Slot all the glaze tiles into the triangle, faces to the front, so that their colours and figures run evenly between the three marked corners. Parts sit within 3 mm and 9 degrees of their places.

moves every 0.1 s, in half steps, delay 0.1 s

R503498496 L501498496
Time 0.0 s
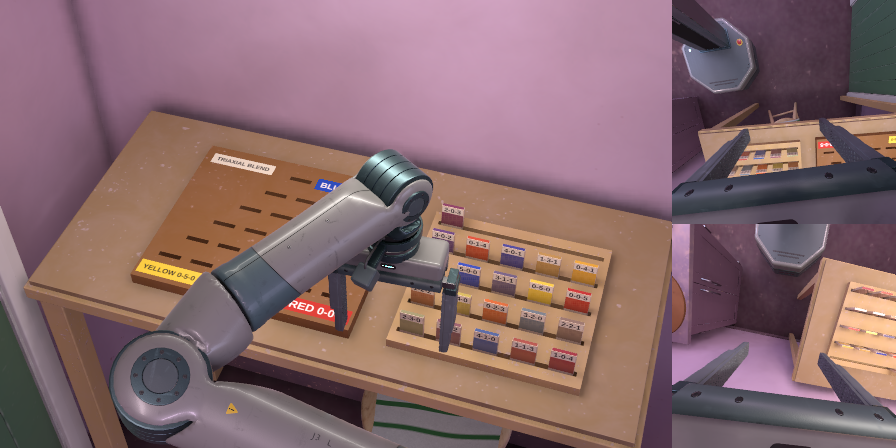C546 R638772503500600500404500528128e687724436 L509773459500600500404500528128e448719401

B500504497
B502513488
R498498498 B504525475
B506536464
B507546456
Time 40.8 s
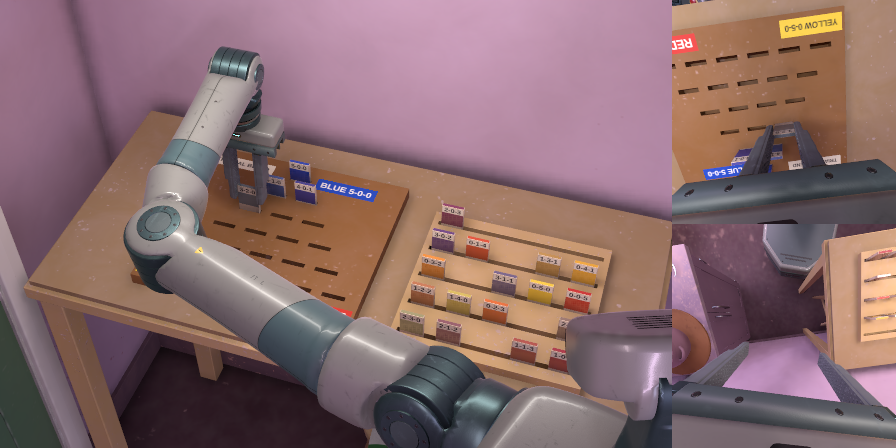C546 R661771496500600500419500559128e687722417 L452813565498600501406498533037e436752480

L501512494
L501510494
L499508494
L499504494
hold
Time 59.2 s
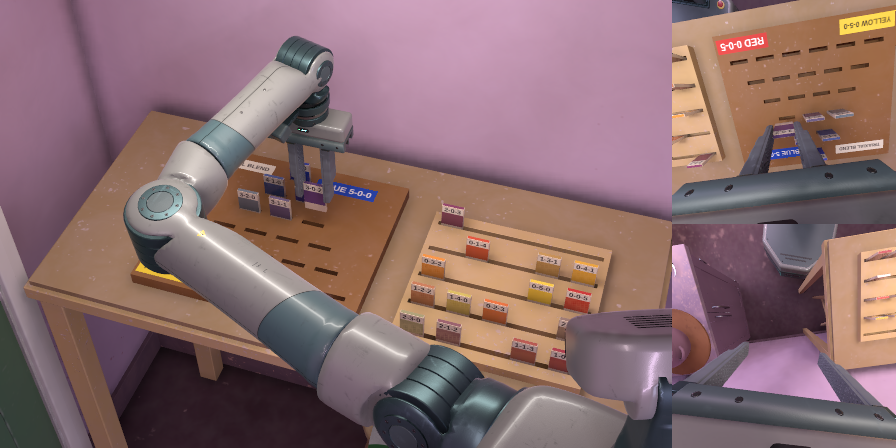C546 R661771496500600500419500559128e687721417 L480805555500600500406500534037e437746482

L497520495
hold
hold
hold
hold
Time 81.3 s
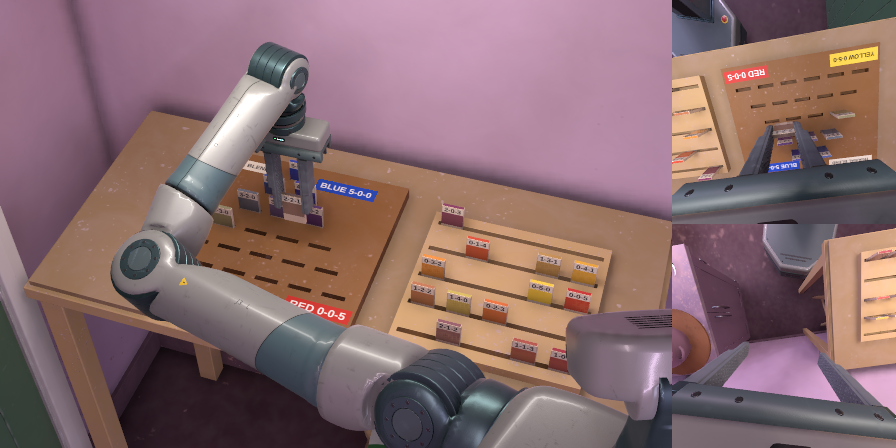C546 R661771496500600500419500559128e687722417 L465797546502600499406502534037e432759474

L411542542
L439560528
L468560514
L487548504
L496526499
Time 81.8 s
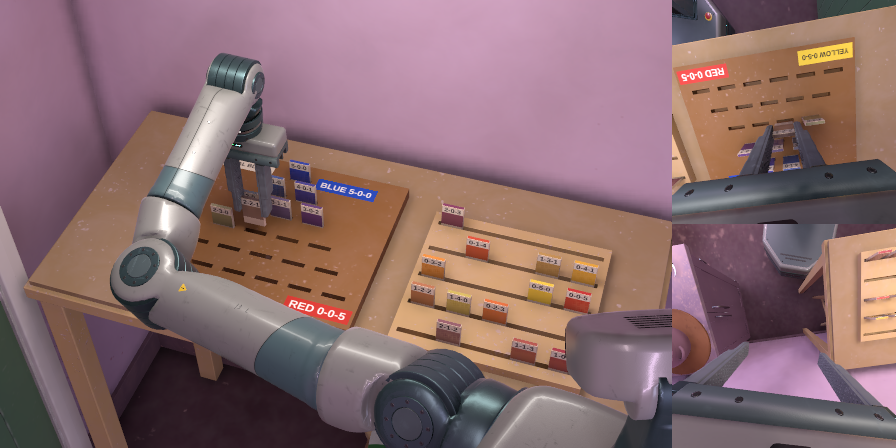C546 R661771496500600500419500559128e687722417 L455808551501600499406501534037e431762473

hold
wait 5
L503494496
hold
hold
hold
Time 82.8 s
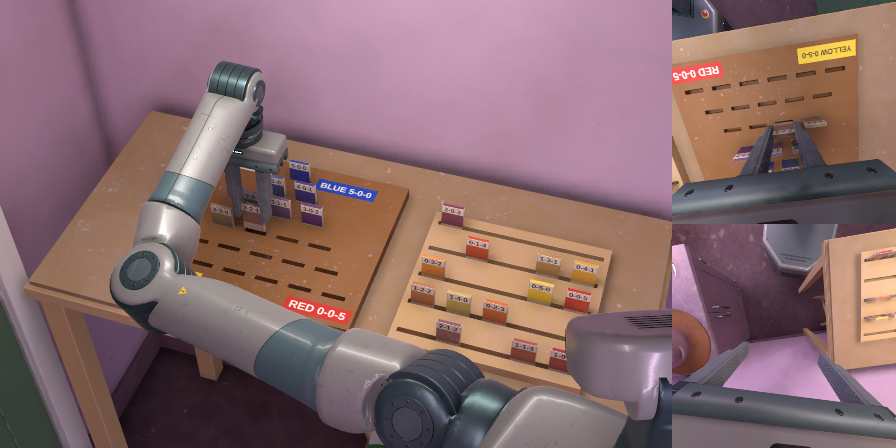C546 R661771496500600500419500559128e687722417 L455810551500600499406500534037e431763472

hold
L501502496503500505500
L501506496505498507500
L503510496505498507500
L501510496
L501510496
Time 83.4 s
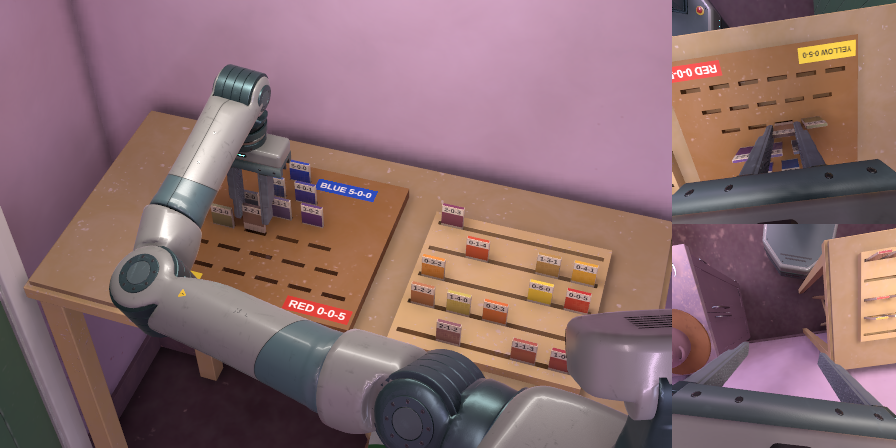C546 R661771496500600500419500559128e687722417 L455811551497600502406496533037e431764471

L501510496
L501510496
L500512498
L500512498
L500510498e500492502
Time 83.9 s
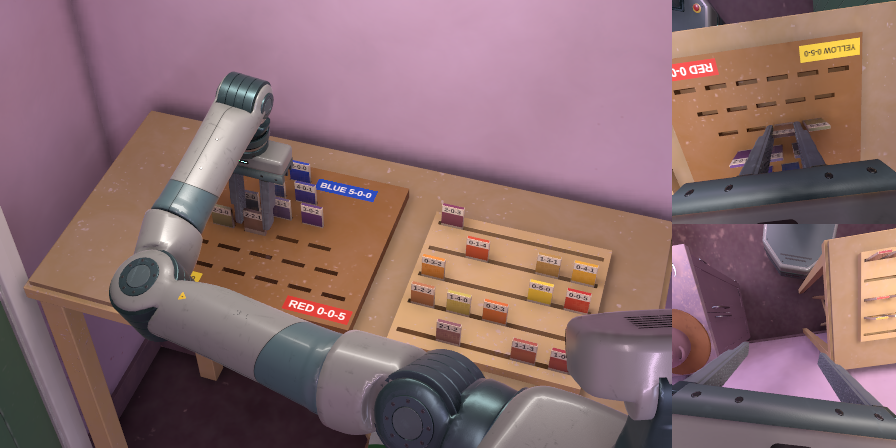C546 R661771496500600500419500559128e687722417 L455814551497600502406496533037e431765471

Le500492502
hold
hold
L501500496500500500510
L501500496500500500509
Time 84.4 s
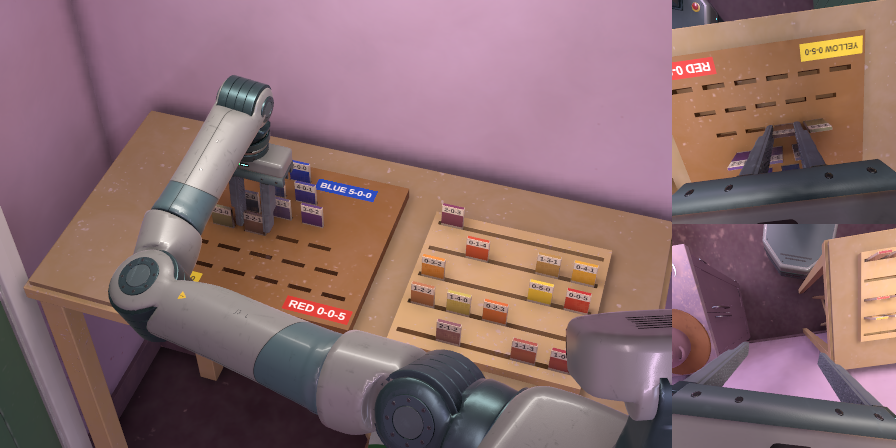C546 R661771496500600500419500559128e687721417 L455816551497600502406496533047e430765471

hold
hold
L501488496
L500470498
L503448494
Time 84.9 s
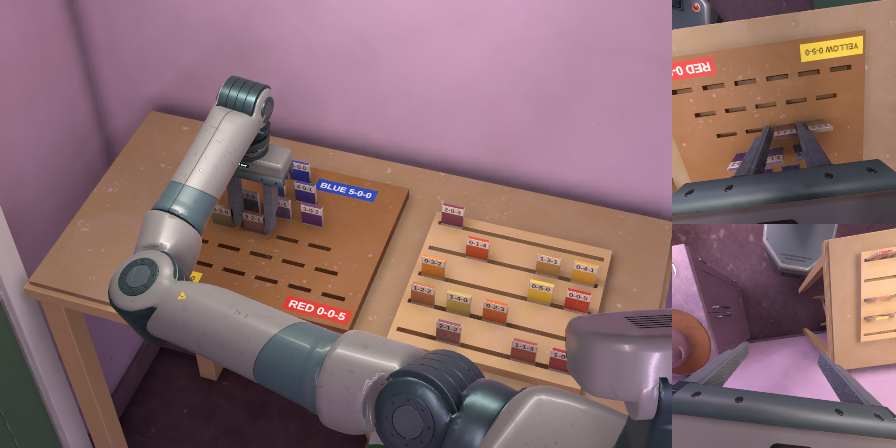C546 R661771496500600500419500559128e687721417 L455813551497600502406496533046e430765471

L512434488
L530434474
L559450452
L584468433498500500500e495490495
L598486421e491488491
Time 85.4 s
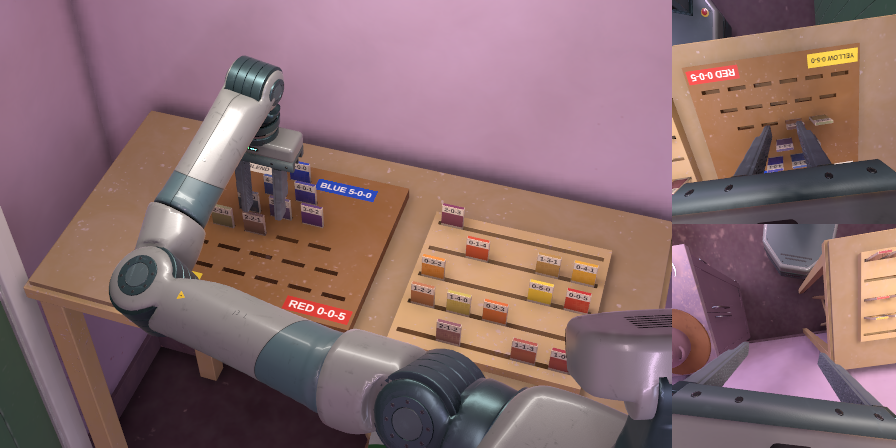C546 R661771496500600500419500559128e687722417 L466802543496600502406496533046e430764471

L603494416496502497500
L605498414
L605498414
L607498414
L607498414499500496500
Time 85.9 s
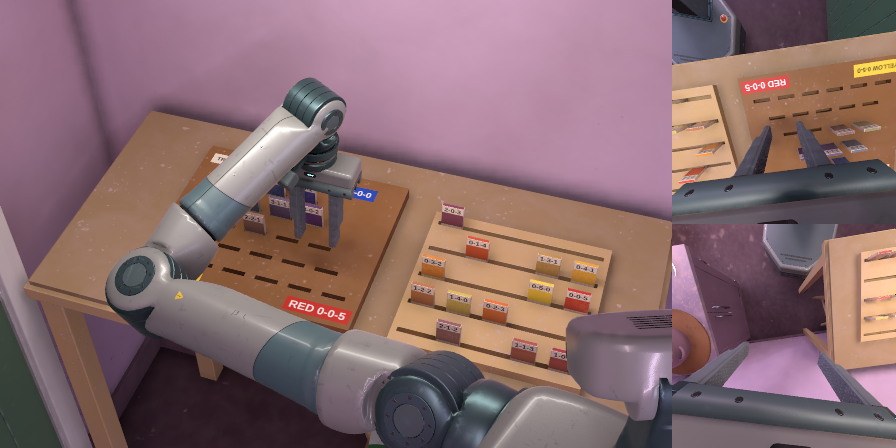C546 R661771496500600500419500559128e687721417 L489802525497600502406496534046e430763471

L605498414
L605500414497500495500
L605500414
L607498414
L607498414
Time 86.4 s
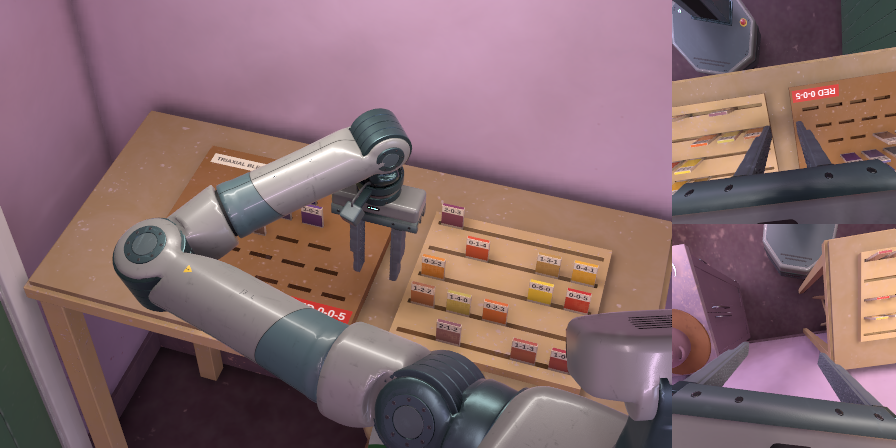C546 R661771496500600500419500559128e686721417 L513802507498600501406498534046e434752478

L605500416497500495500
L598504421
L585510429e563406551
L562516448
L539520467
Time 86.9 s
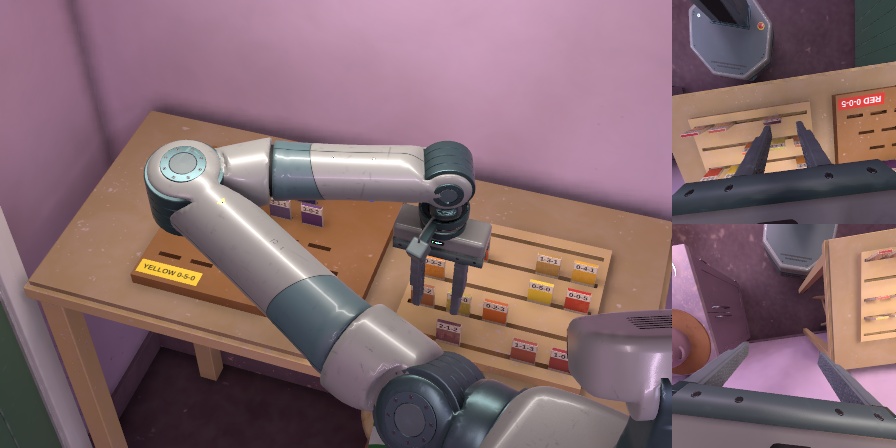C546 R661771496500600500419500559128e686721417 L530804493499600501406498534046e446729490

L519514482
hold
hold
hold
hold
hold
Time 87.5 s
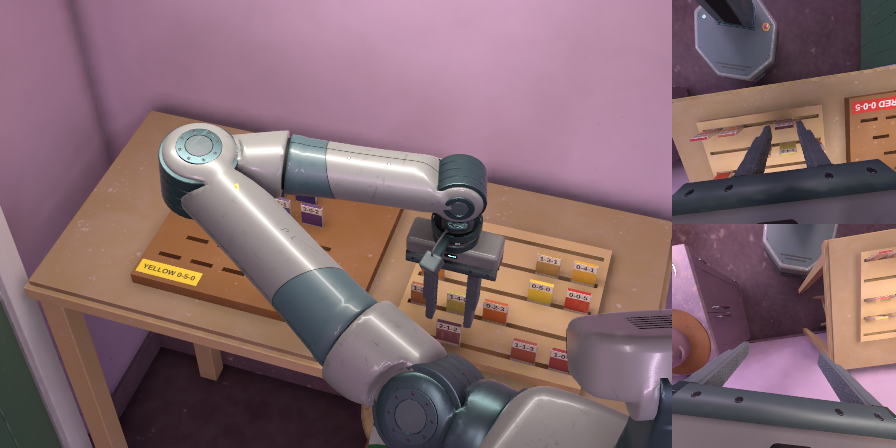C546 R661771496500600500419500559128e686721417 L532806491500600500406500534046e448728491

hold
L500498498
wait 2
L500498498
L500506498
L500524498
L500542498
L498552498
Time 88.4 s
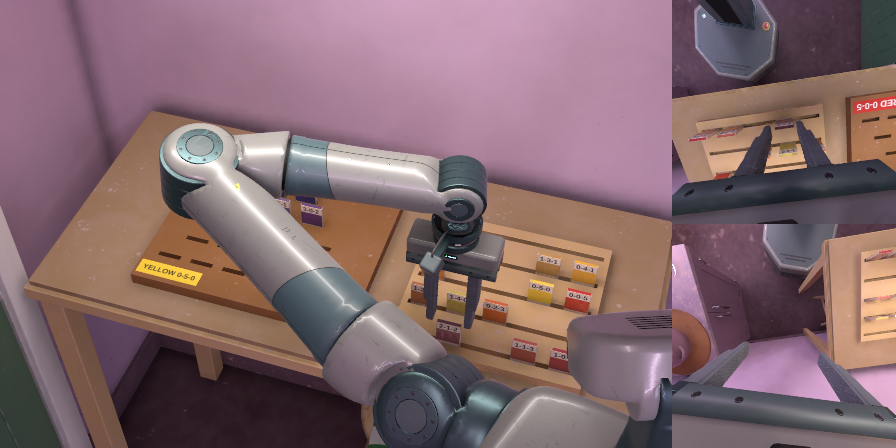C546 R661771496500600500419500559128e686721417 L532810492500600500406500534046e449729492

L500546498
L500528498
L500510498
hold
L501498496500500500483
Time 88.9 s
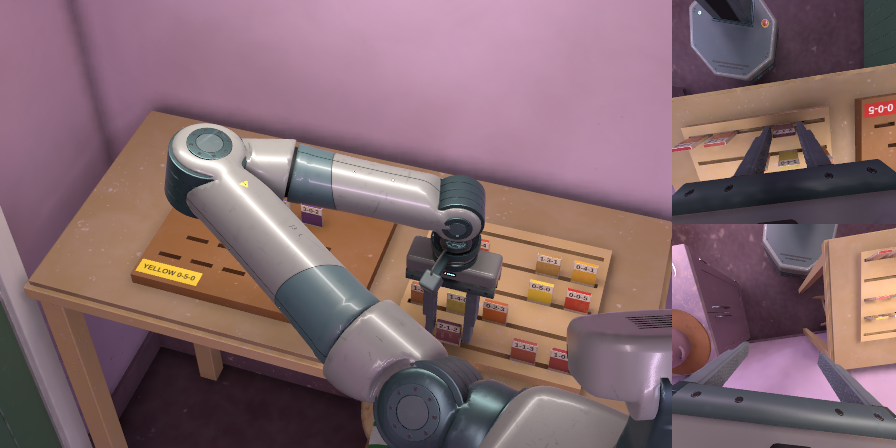C546 R661771496500600500419500559128e686721417 L532816492500600500406500534046e450730493

hold
hold
L500498498
hold
hold
hold
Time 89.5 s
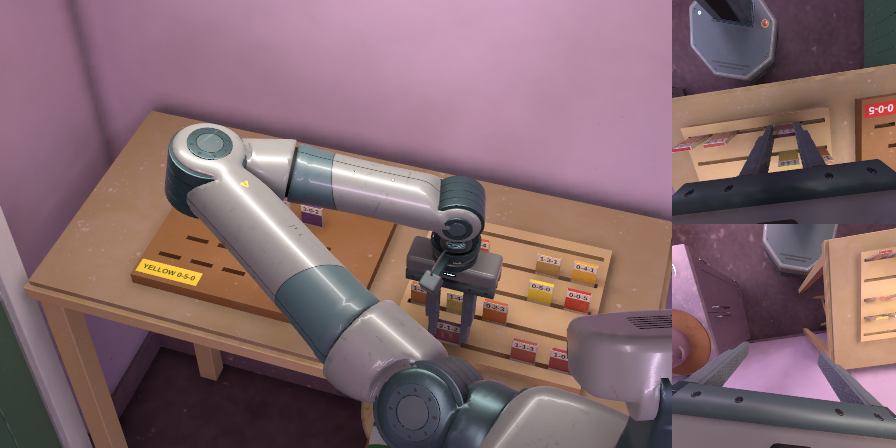C546 R661771496500600500419500559128e686721417 L532816492500600500406500534037e450730493

hold
L500492498500500498491
L500472498
L498444498
L494416501e488490486
L482404512e477500479
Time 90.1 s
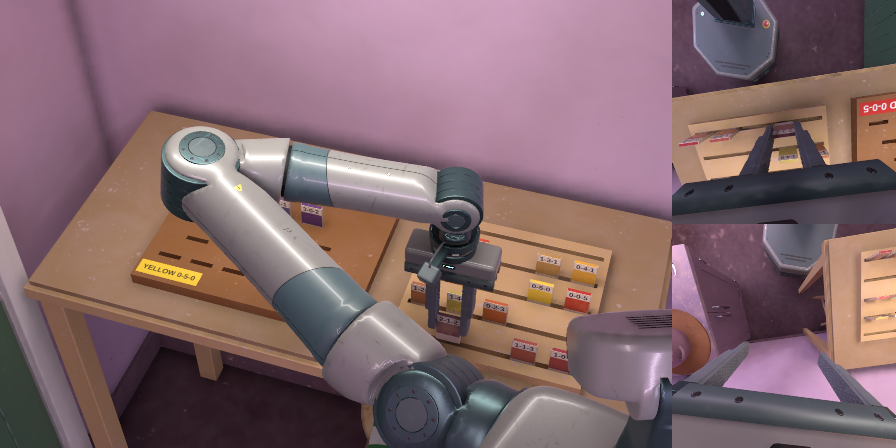C546 R661771496500600500419500559128e686721417 L532806492501600500406501534037e447729491

L457416534e462530468
L431440557500500502500e453564463
L411468572
L402486581
L399496583
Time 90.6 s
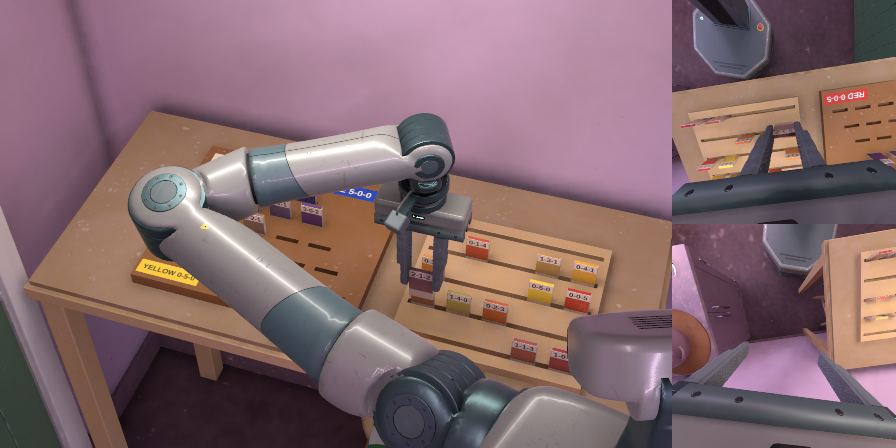C546 R661771496500600500419500559128e686721417 L518796504501600499406502534037e437744482

L399498585
L397500584
L397500584
L397500584
L397500586
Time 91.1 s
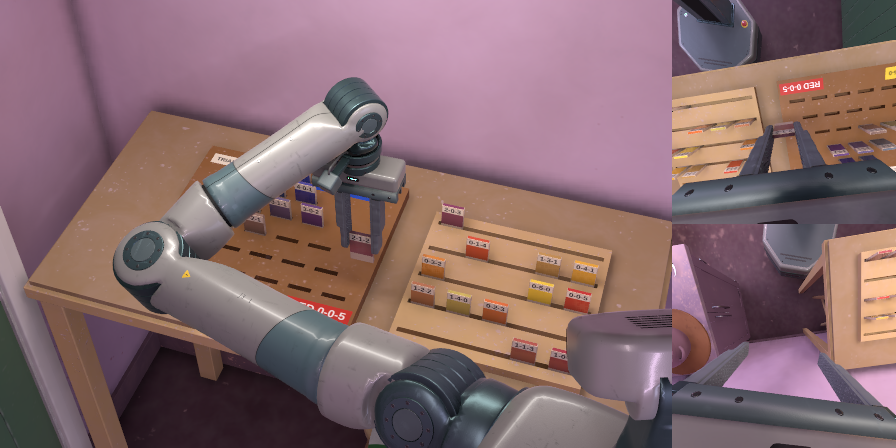C546 R661771496500600500419500559128e687721417 L496796524501600499406502534037e432758475

L395500586
L397502584
L400512581e498490500
L411528572
L434550553
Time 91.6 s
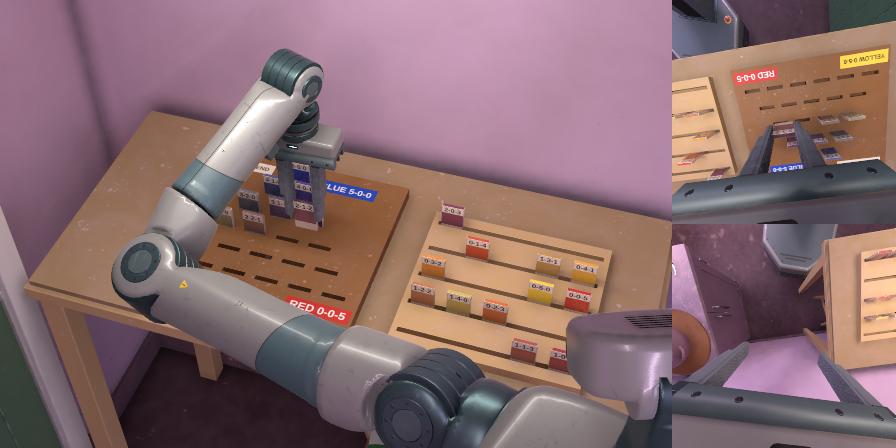C546 R661771496500600500419500559128e687722417 L473799543501600499406502534037e432760474

L459564533
L480560515
L491544505
L498522498
hold
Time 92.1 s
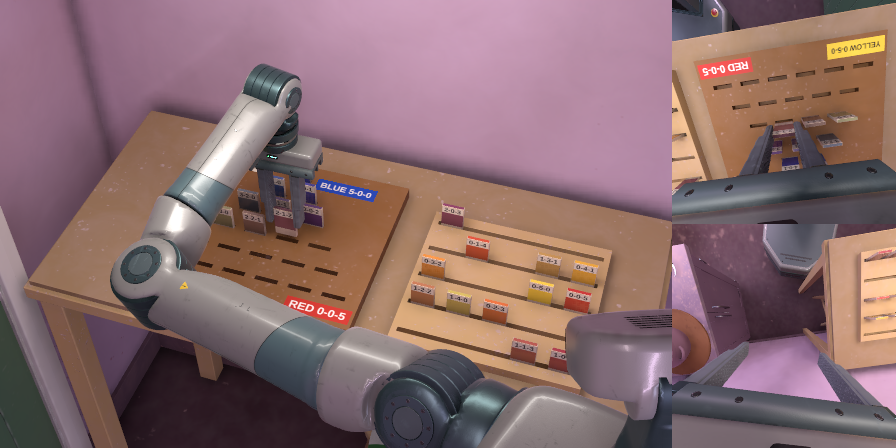C546 R661771496500600500419500559128e687722417 L469810547500600500406500534037e431762473

L501500496
hold
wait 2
L500502498
L499506496
L499510496
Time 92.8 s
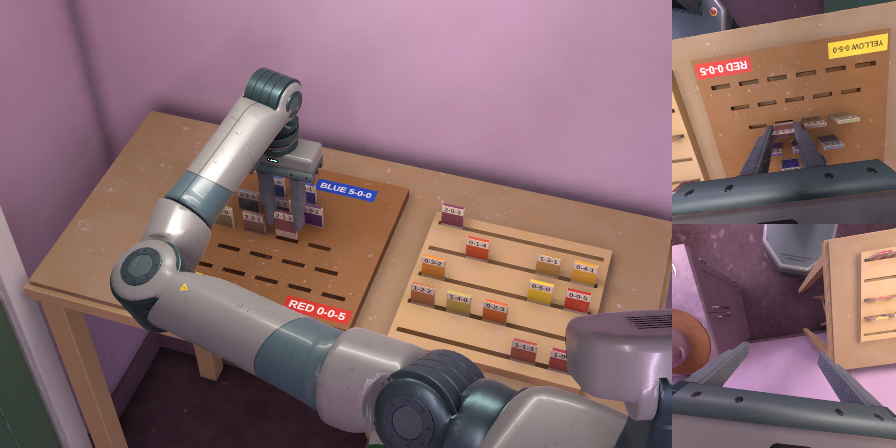C546 R661771496500600500419500559128e687722417 L469811546500600500406500534037e431762473

L501510496
L500510498
L500510498
L500510498
L501510496
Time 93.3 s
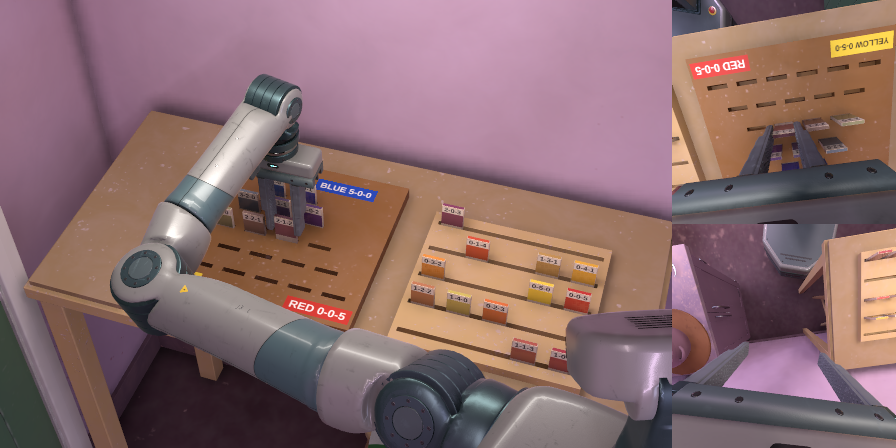C546 R661771496500600500419500559128e687722417 L469814547500600500406500534037e431763472

L501510496
L501508496
hold
hold
hold
L500498498500500500510
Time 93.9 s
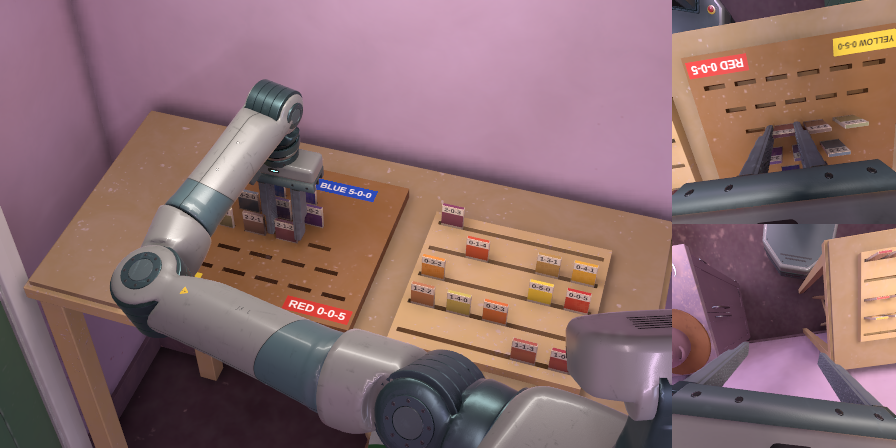C546 R661771496500600500419500559128e687722417 L469816546500600500406500534037e431764472

L500498498500500500509
hold
hold
L501486496
L501466496
